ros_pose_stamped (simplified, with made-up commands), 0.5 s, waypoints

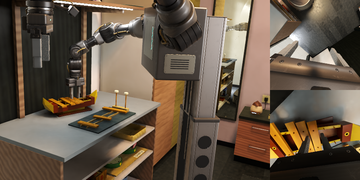R 478 -588 91, 0 1 -100, -83 -56 -1, 37. L 497 393 467, 0 0 -100, 0 100 0, 110. Base. Camera 351 1194 588, -14 -96 -24, -99 13 5
right_pose: {position: {x: 0.4785, y: -0.5876, z: 0.0911}, orientation: {x: -0.884, y: 0.467, z: 0.001, w: 0.004}}
right_gripper: {position: 0.0370}
left_pose: {position: {x: 0.4968, y: 0.3925, z: 0.4668}, orientation: {x: 0.000, y: -1.000, z: 0.000, w: 0.000}}
left_gripper: {position: 0.1100}
base: {forward: 0.0000, left: 0.0000, turn_left: 0.000}

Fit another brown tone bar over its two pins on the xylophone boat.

right_pose: {position: {x: 0.4543, y: -0.5046, z: 0.1122}, orientation: {x: -0.908, y: 0.420, z: 0.001, w: 0.004}}
right_gripper: {position: 0.0410}
left_pose: {position: {x: 0.4966, y: 0.3927, z: 0.4669}, orientation: {x: 0.001, y: -1.000, z: 0.000, w: 0.000}}
base: {forward: -0.0001, left: 0.0000, turn_left: 0.000}
